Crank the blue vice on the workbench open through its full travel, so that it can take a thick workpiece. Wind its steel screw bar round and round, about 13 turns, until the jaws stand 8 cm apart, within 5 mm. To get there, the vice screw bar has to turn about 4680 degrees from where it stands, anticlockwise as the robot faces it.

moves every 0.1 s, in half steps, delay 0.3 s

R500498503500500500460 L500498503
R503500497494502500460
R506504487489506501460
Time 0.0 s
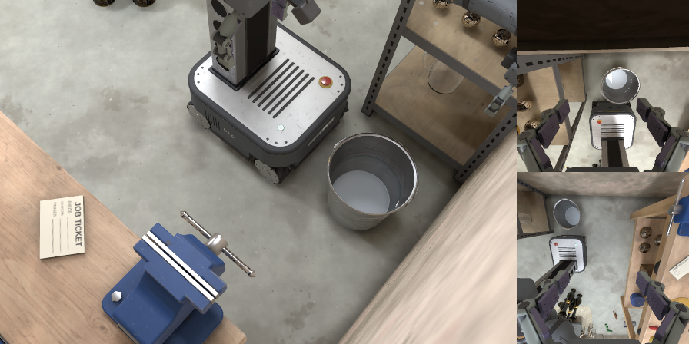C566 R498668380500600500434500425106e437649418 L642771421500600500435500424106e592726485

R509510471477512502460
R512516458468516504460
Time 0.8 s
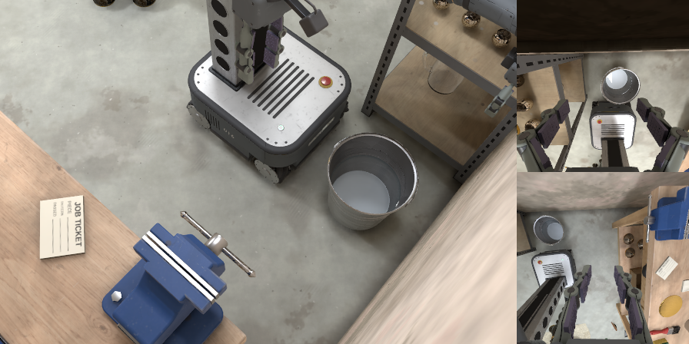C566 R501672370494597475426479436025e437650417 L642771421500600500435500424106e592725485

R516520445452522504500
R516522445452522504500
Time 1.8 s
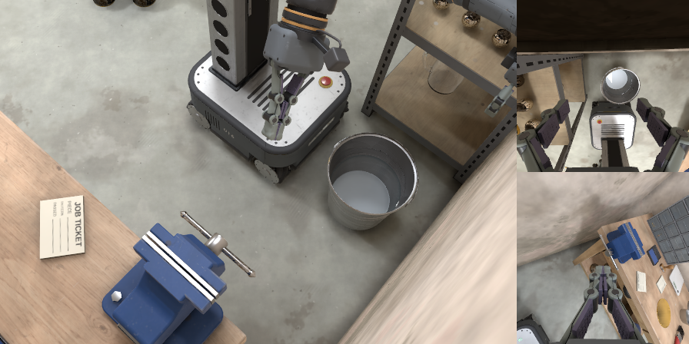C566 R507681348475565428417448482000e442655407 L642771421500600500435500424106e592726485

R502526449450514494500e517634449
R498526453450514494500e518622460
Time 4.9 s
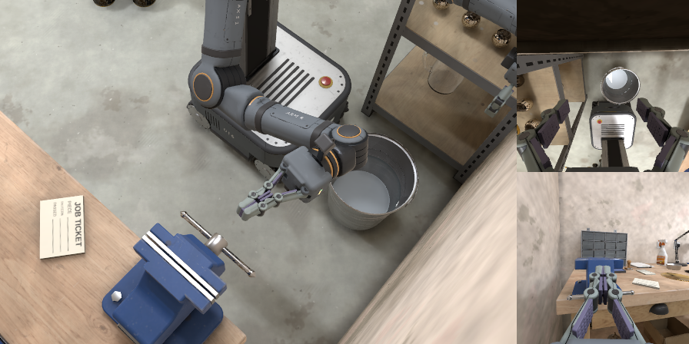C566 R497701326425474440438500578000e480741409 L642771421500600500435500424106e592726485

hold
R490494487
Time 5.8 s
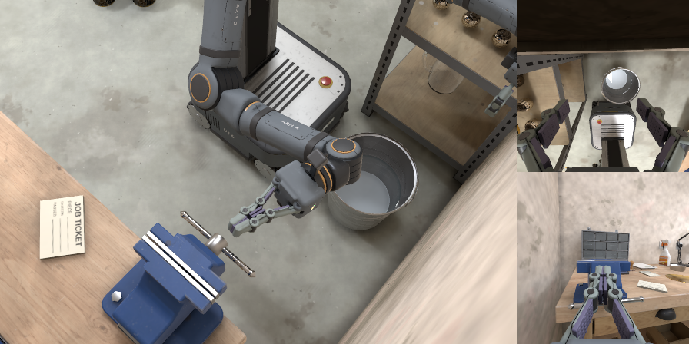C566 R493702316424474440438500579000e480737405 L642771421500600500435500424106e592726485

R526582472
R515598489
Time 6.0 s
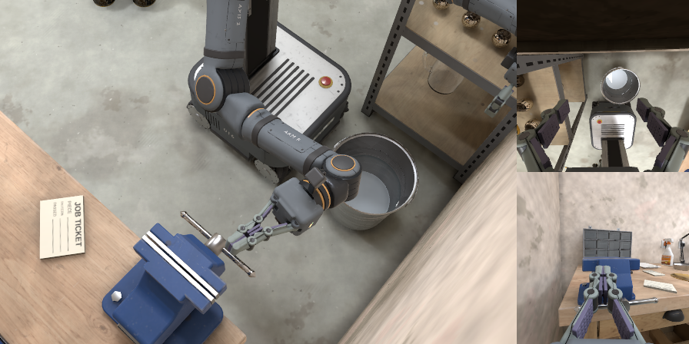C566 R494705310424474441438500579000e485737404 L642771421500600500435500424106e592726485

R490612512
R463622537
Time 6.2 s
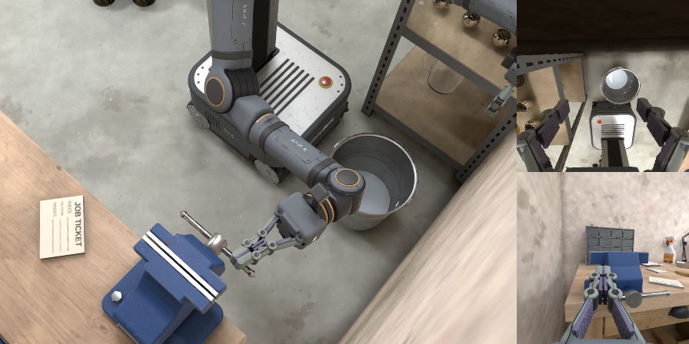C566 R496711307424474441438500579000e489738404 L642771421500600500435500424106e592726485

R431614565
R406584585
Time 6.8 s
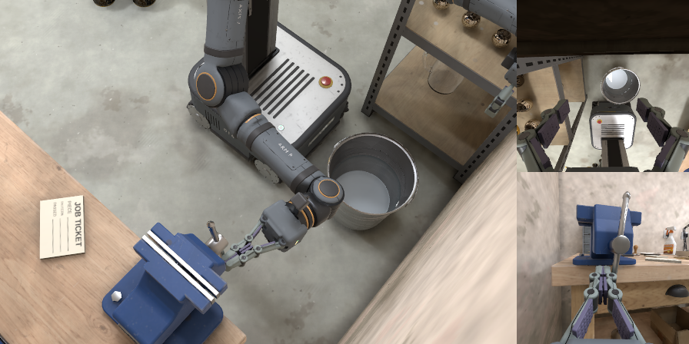C566 R486732316425474439437500578000e475743413 L643772421500600501435500424106e592726485

R477356536
R516350503
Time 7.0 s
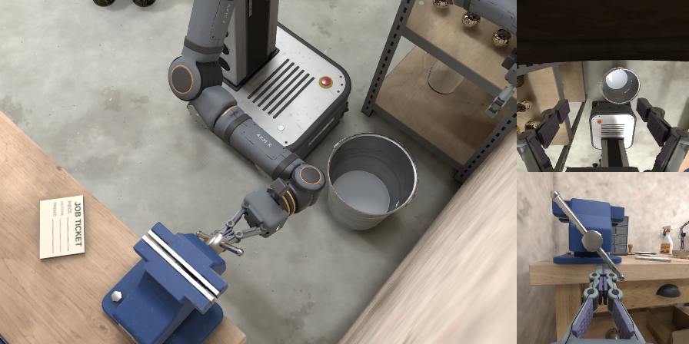C566 R477729323425474439437500578000e460738414 L642771421500600501435500424106e592726485

R554364467
R579388441
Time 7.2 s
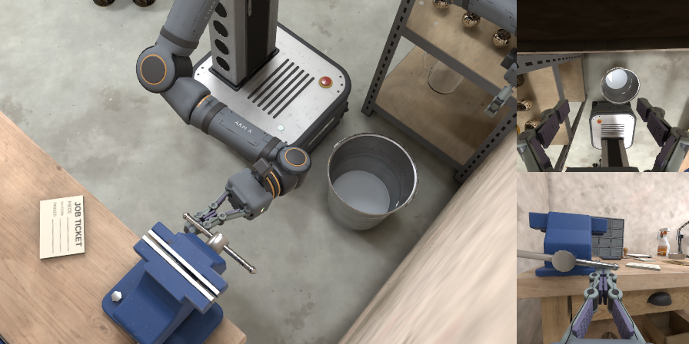C566 R473720327425475439437499577000e450726409 L642771421500600501435500424106e592726485

R600438420
R612492409
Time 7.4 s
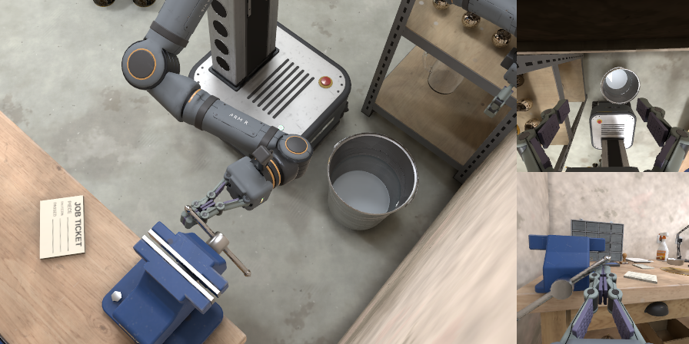C566 R476709325425475439437499578000e451722405 L642771421500600501435500424106e592726485

R610550415
R595594429
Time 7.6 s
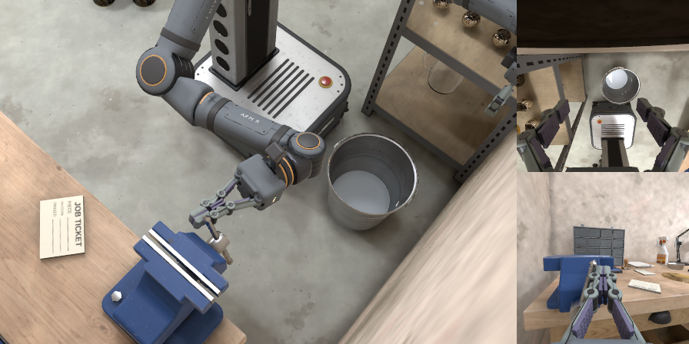C566 R482702320424474440438500579000e463730404 L642771422500600500435500424106e592726485

R562628458
R525648490 L499498502
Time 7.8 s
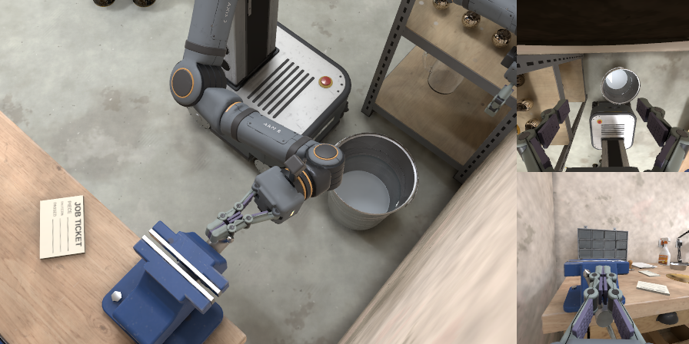C566 R490703314423474441439501579000e479736404 L642771422500600500435500424106e592726485

R478644529
R439628559
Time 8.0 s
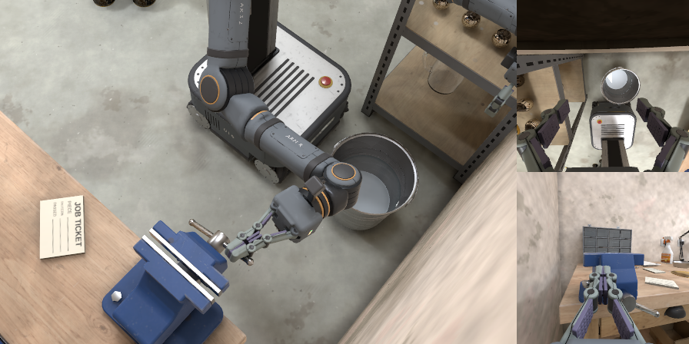C566 R496711309423474441439500579000e489738405 L642771422500600500435500424106e592725485

R407590584
R388540597
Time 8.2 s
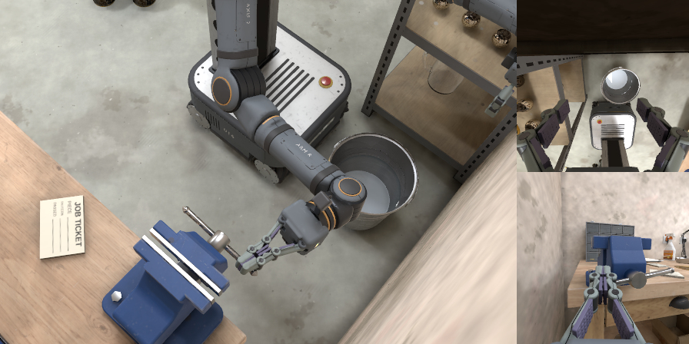C566 R497721309424473441438500579000e490740407 L643771422500600500435500424106e592726485

R386478600
R398428592 L499496504
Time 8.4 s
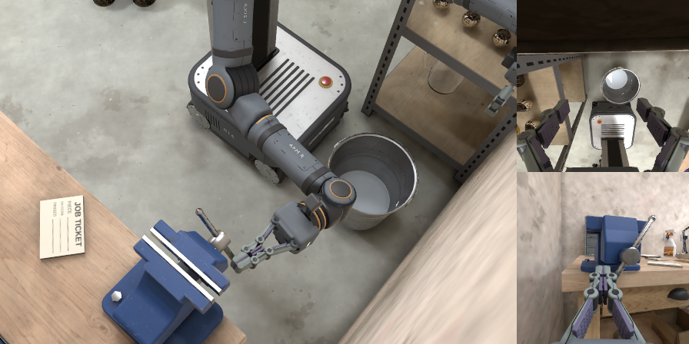C566 R491730314425473440437500578000e482743411 L643772421500600500435500424106e592726485

R430384569 L496496505
R471356541 L500496506
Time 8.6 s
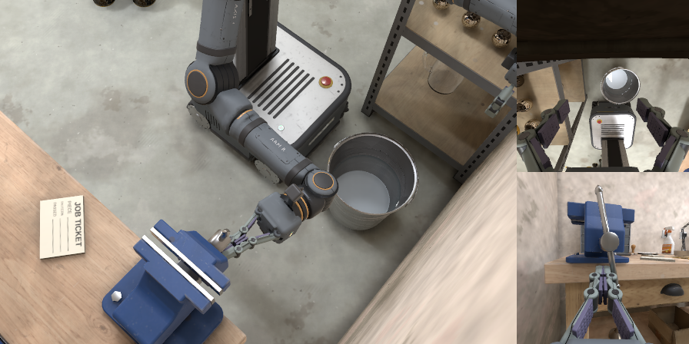C566 R483732321425474439437499578000e469742414 L643772421500600501435500424106e592726485

R517352502
R550362469 L502500504
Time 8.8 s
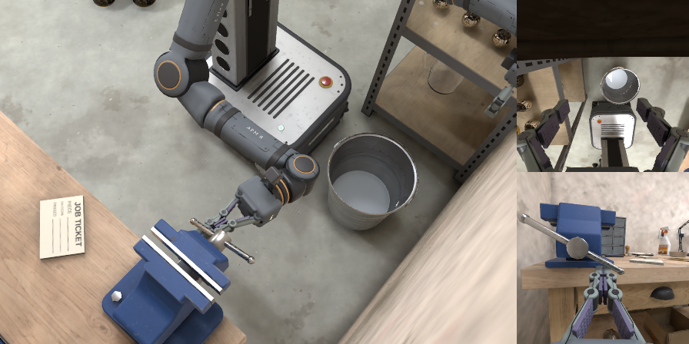C566 R475725327425474439437500578000e455733412 L642771421500600501434500424106e592726485

R579394441
R599436421
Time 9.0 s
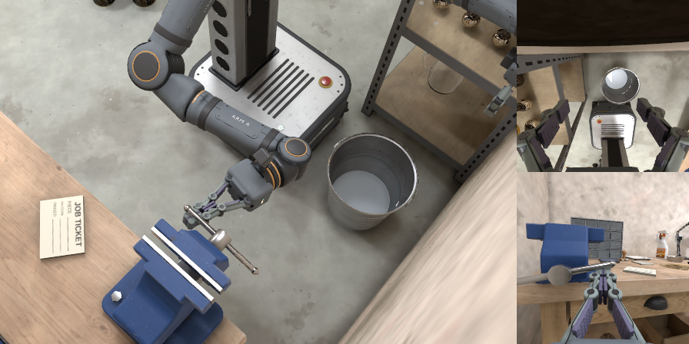C566 R475715328425475439437499578000e450723407 L642771421500600501434500424106e592726485

R611496411
R612544412 L500500500
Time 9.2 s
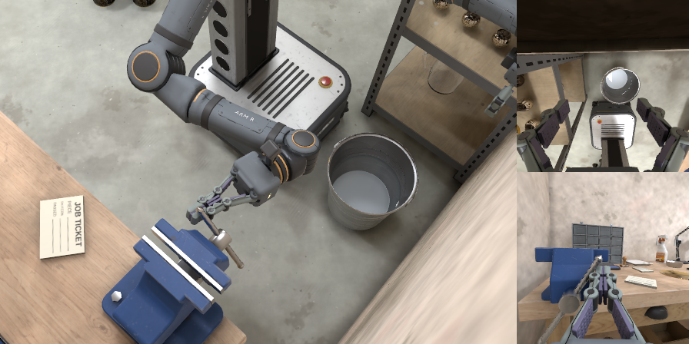C566 R480705324424475440438500578000e456726405 L642771422500600500435500424106e592726485

R594594430
R565628455
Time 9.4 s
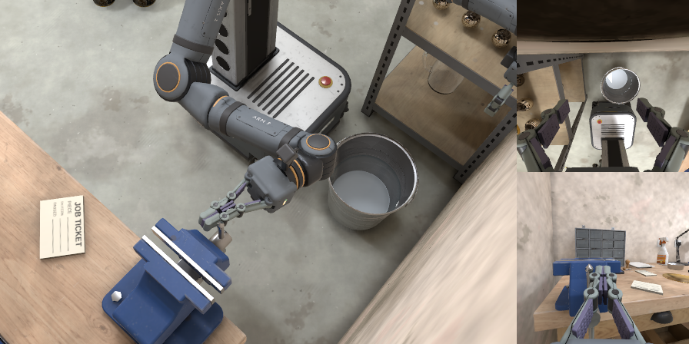C566 R487702318423475441439501579000e471734405 L642771422500600500435500424106e592726485

R521646491
R478646526
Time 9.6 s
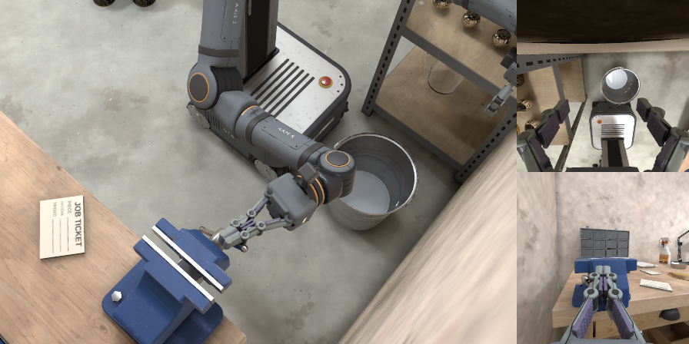C566 R494707312423474441439501579000e485738405 L642771422500600500435500424106e592726485

R438624560
R407594584
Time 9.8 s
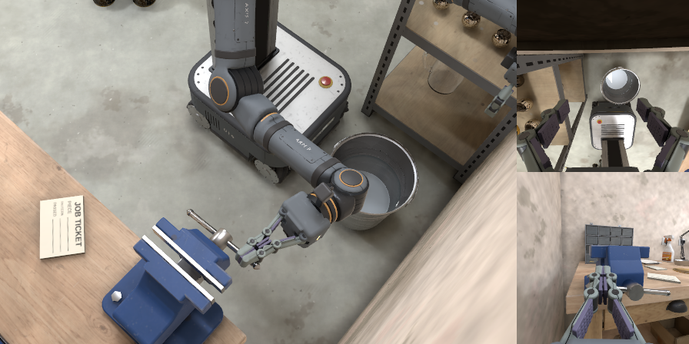C566 R498716309424473441439500579000e491740406 L642771422500600500435500424106e592726485

R388538597
R384484601
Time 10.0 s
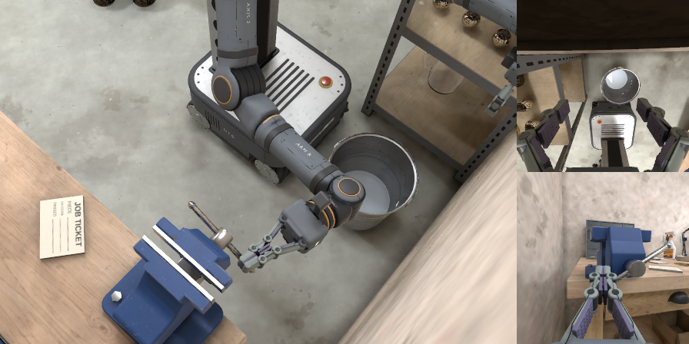C566 R496726312425473440438500578000e488743410 L643771422500600500435500424106e592726485

R398428592
R423386574498502499500
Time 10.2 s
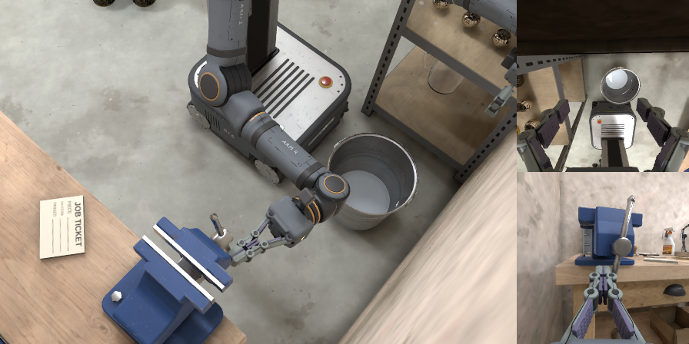C566 R489732318425474439437500578000e477744414 L643772421500600501435500424106e592726485

R469358539 L500496506
R512352505
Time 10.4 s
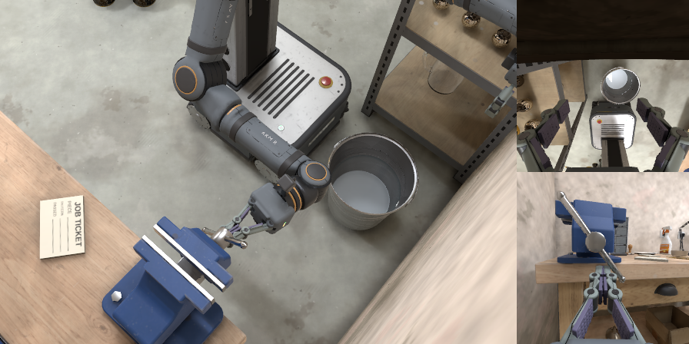C566 R480729325425474439437499578000e462740415 L642772421500600501435500424106e592726485

R551364468
R578388443 L502498504
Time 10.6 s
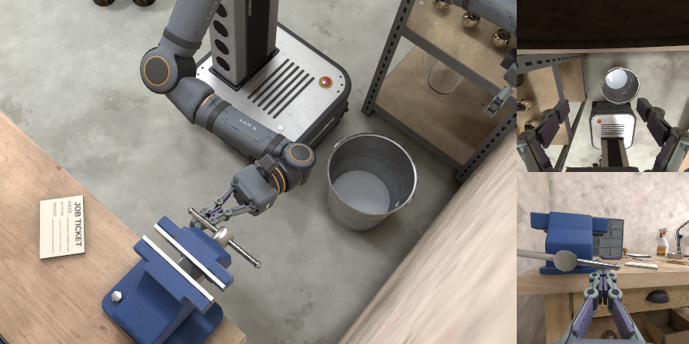C566 R475720329425475439437500577000e451728410 L642771421500600501434500424106e592726485

R599438421
R609486412
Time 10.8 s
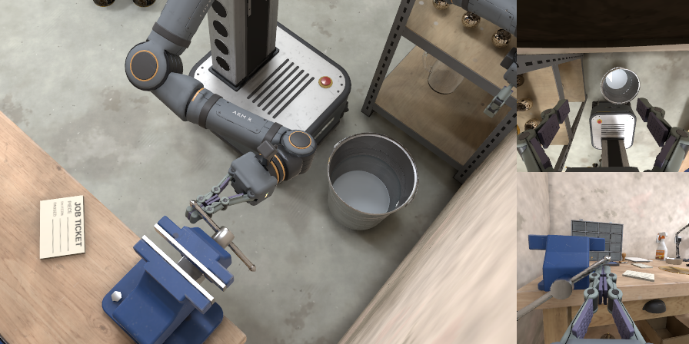C566 R478709328425475439437500578000e452725406 L642771421500600501435500424106e592726485

R604526418
R586546437
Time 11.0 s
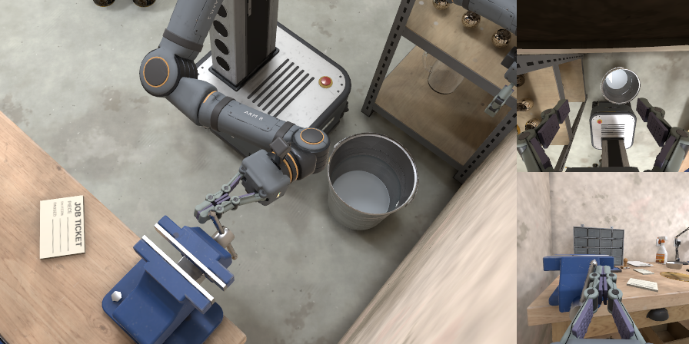C566 R484702323424475441438501579000e464732405 L642771422500600500435500424106e592726485

R558542460
hold
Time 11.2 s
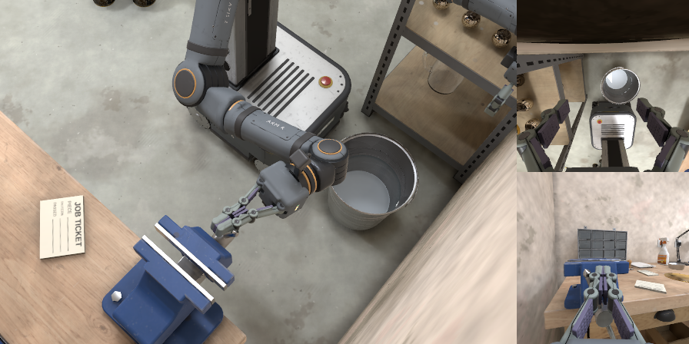C566 R491703316423474441439501579000e479737405 L642771422500600500435500424106e592726485

hold
hold
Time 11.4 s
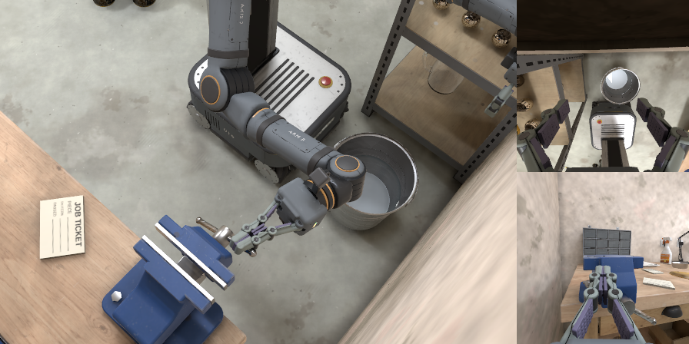C566 R497707311424474441439500579000e488738405 L642771421500600500435500424106e592726485

R500500503
hold
